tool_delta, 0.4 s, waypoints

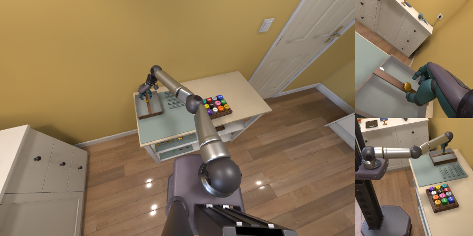R -239 707 604, 0 100 0, -96 0 -28, 25, tips 15 19 124, 15 74 125, 6 43 75, -10 40 66, -21 39 60. Base. Camera 812, 0 86 51, 100 0 0

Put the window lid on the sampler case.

R503498537500500500501t500500500i500500500m500500500r500500500l500500500 B500500500
